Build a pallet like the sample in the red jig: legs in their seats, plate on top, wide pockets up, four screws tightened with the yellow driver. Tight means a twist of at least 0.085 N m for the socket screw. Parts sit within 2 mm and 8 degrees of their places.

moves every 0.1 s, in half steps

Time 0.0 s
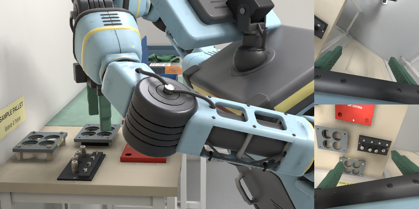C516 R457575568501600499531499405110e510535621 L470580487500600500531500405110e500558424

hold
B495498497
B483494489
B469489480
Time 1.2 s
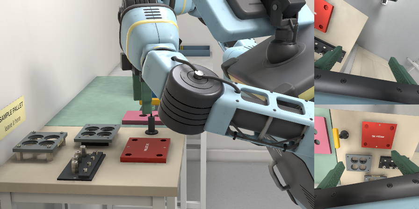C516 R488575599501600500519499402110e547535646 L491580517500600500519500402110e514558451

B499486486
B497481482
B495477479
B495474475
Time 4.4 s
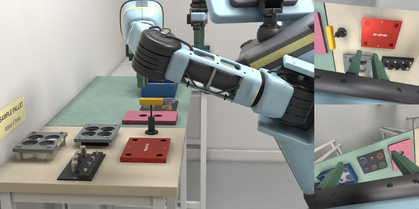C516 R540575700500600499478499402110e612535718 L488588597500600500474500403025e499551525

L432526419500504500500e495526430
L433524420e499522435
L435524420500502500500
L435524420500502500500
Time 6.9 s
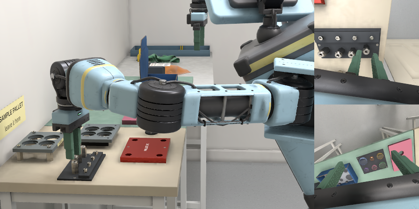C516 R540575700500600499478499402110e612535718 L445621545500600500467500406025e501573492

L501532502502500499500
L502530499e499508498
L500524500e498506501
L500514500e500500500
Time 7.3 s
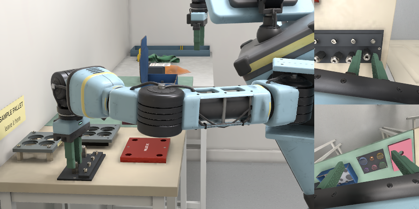C516 R540575700500600499478499402110e612535718 L445628545500600501467501406025e501575492

hold
L500498500500500500500
L500500500499500498475
L500500500
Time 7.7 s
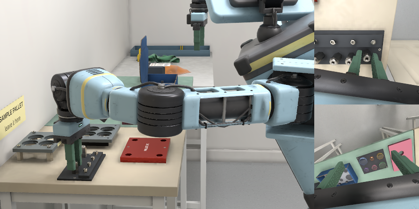C516 R540575700500600499478499402110e612535718 L445628545501600500467501406017e501575492

hold
hold
L500496500
L500478500
L502458505
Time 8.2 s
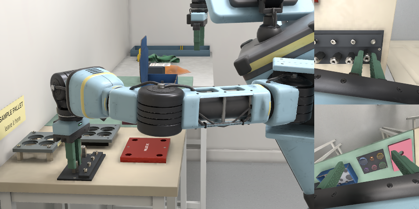C516 R540575700500600499478499402110e612535718 L445627545501600500467501406017e501574492

L515444524501496502500
L529444544500492500500
L543464566500492500500
L553490583500490500500
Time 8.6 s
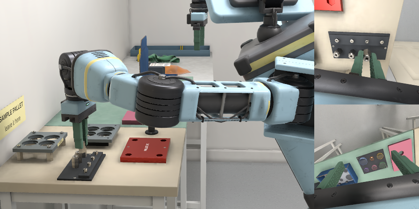C516 R540575700500600499478499402110e612535718 L450616552500600501471501404017e500570495

L557502588500490500500e488496536
L557504588499490498500e490492540
L557502588500490500500e488490547
L557502588500490500500
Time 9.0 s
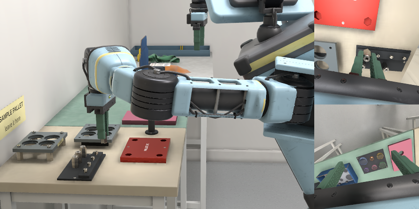C516 R540575700500600499478499402110e612535718 L464617573500600500479500402017e498568504

L557504588502490499500
L557504588502490499500
L557504586500490500500
L553506583500492500500e496494568
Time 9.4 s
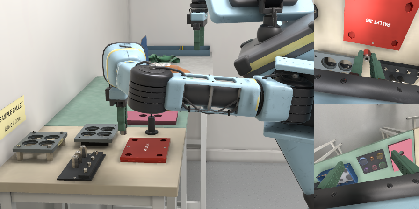C516 R540575700500600499478499402110e612535718 L476617592500600500486500401017e495569517

L539518561500494500500
L522528534500494500500
L508528514
L502518504
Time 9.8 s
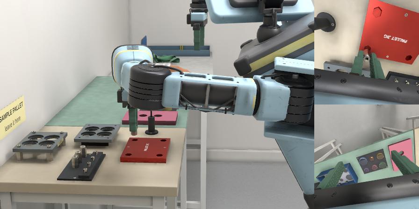C516 R540575700500600499478499402110e612535718 L482622601500600500490500400017e495570525

hold
L499502498
hold
hold
L502500499
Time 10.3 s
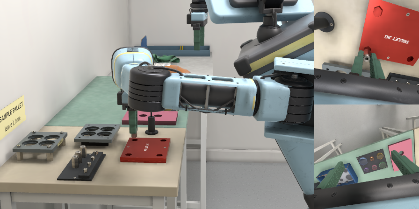C516 R540575700500600499478499402110e612535718 L482623601500600500490500400017e495571525

L502504499
L503508497
L503510497
L501510497
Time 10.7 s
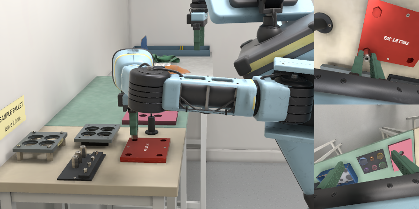C516 R540575700500600499478499402110e612535718 L482625600500600500490500400017e495571524

L500512500
L500512500
L500512500500502500500
L500512500
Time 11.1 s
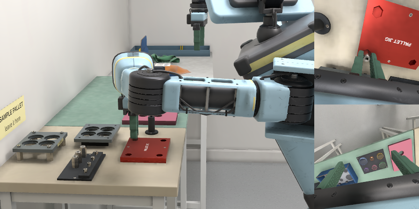C516 R540575700500600499478499402110e612535718 L482627600500600500490500401017e495573524

L500510500500500500500
hold
hold
L500500500
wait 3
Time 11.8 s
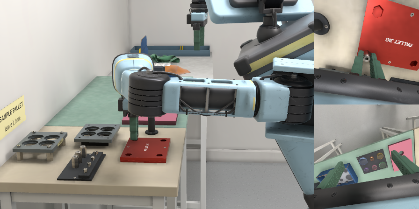C516 R540575700500600499478499402110e612535718 L483628600500600500490500401017e495573524

L500500500500500500510
L500500500500500500509
hold
L500490500
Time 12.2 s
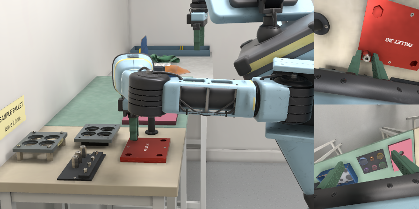C516 R540575700500600499478499402110e612535718 L483628600500600500490500401026e495573524

L497474499
L481464487500494500500
L457466467500486500500
L436474452500478500500
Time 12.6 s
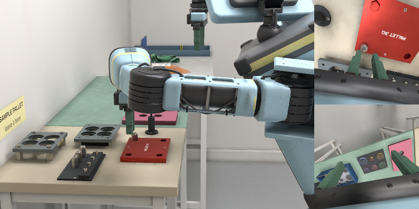C516 R540575700500600499478499402110e612535718 L480623599500600500493500400026e495571522

L427488445500474500500
L423496442500474500500
L423498442500474500500e503494477
L425498442500474500500
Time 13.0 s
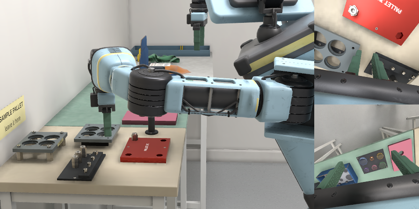C516 R540575700500600499478499402110e612535718 L462620585501600500514500401026e495570516

L426498443500474500500
L436502452500478500500
L454498466498484501500
L473498479498490501500
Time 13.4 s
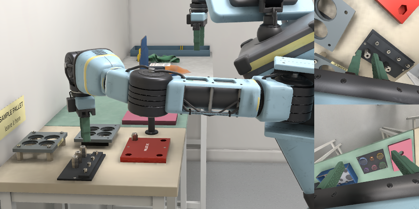C516 R540575700500600499478499402110e612535718 L448620575501600500530500405026e495570515

hold
hold
hold
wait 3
L499500498
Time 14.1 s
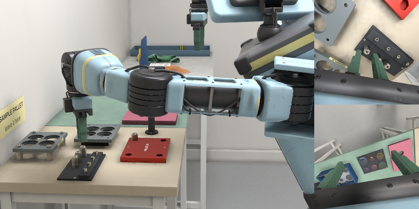C516 R540575700500600499478499402110e612535718 L447620574501600500532500405026e495570515

hold
hold
L500504500
L500518500
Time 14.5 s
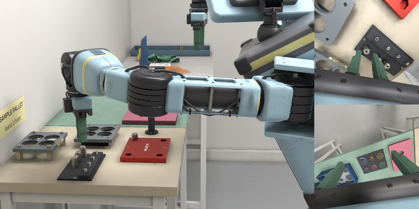C516 R540575700500600499478499402110e612535718 L447620574500600500532500405026e495570514

L500532500
L500540500
L500538500501500502500
L500524500
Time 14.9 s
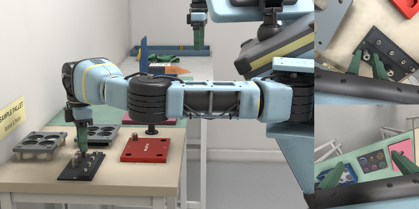C516 R540575700500600499478499402110e612535718 L447627574500600500532500405026e495574514

hold
hold
L500500500500500500475
hold
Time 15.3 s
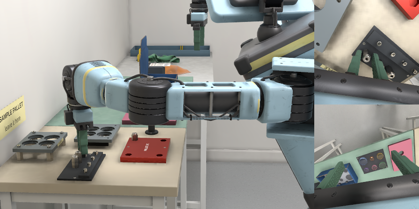C516 R540575700500600499478499402110e612535718 L447629574500600500532500405019e495575513

hold
hold
L500496500
L500478500
L504458500500504500500e503472497
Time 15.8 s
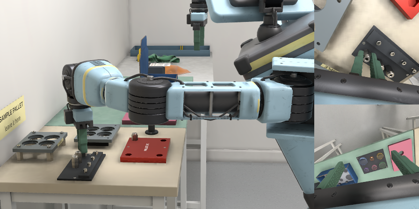C516 R540575700500600499478499402110e612535718 L447627574500600500532500405017e495574513

L528444498500514500500
L554444493500524500500
L578464489500530500500
L595492488499532498500
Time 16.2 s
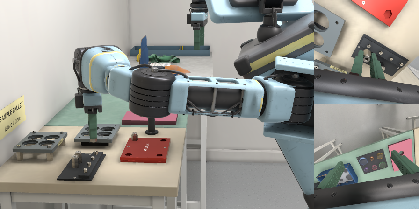C516 R540575700500600499478499402110e612535718 L457617572499600500516500401017e497569506

L602506487499532498500e515500445
L598512489499530498500
L573522491501524497500
L544532495501518497500
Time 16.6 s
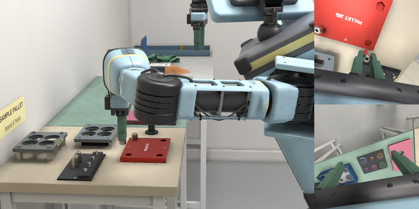C516 R540575700500600499478499402110e612535718 L477619570500600500495500400017e500570496

L519528498499510498500
L504518500
L500508500
hold
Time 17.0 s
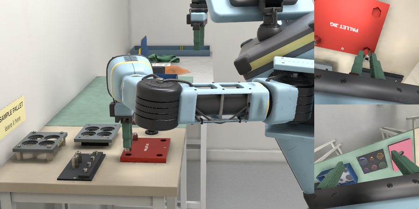C516 R540575700500600499478499402110e612535718 L479623570500600500490500400017e500572495

hold
hold
L500502500
L501508502
L501512502
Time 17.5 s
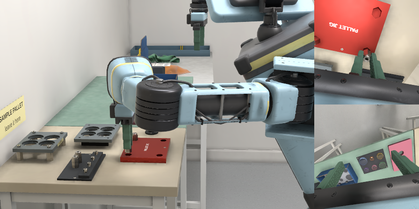C516 R540575700500600499478499402110e612535718 L479624570500600500490500400017e500573495

L500512500
L500510500
L500510500
L498510501
